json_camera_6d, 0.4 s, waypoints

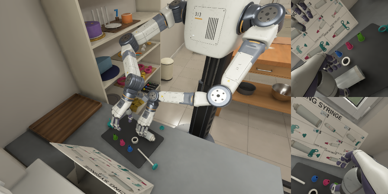R -109 136 741, 7 77 63, -77 44 -46, 53, tips 15 13 125, 24 81 126, 6 80 125, -10 40 66, -22 39 60. L -8 193 889, 6 77 64, 63 -52 57, 61, tips 15 -9 125, 21 -85 125, 4 -85 125, -12 -86 121, -28 -86 109. Camera 787, -6 -77 -64
{"right": {"position": [-0.109, 0.136, 0.741], "rotation": [0.635, 0.456, -0.624, -0.770, 0.442, -0.461], "gripper": 0.053, "thumb": [0.015, 0.013, 0.125], "index": [0.024, 0.081, 0.126], "middle": [0.006, 0.080, 0.125], "ring": [-0.010, 0.040, 0.066], "little": [-0.022, 0.039, 0.060]}, "left": {"position": [-0.008, 0.193, 0.889], "rotation": [-0.771, -0.366, 0.522, 0.634, -0.523, 0.570], "gripper": 0.061, "thumb": [0.015, -0.009, 0.125], "index": [0.021, -0.085, 0.125], "middle": [0.004, -0.085, 0.125], "ring": [-0.012, -0.086, 0.121], "little": [-0.028, -0.086, 0.109]}}

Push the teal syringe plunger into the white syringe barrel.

{"right": {"position": [-0.108, 0.136, 0.741], "rotation": [0.635, 0.456, -0.624, -0.770, 0.442, -0.461], "gripper": 0.052, "thumb": [0.015, 0.013, 0.125], "index": [0.024, 0.080, 0.126], "middle": [0.006, 0.081, 0.125], "ring": [-0.010, 0.040, 0.066], "little": [-0.022, 0.039, 0.060]}, "left": {"position": [-0.006, 0.225, 0.915], "rotation": [-0.771, -0.367, 0.521, 0.634, -0.523, 0.570], "gripper": 0.057, "thumb": [0.015, -0.010, 0.125], "index": [0.021, -0.084, 0.125], "middle": [0.004, -0.084, 0.125], "ring": [-0.012, -0.084, 0.121], "little": [-0.028, -0.086, 0.109]}}
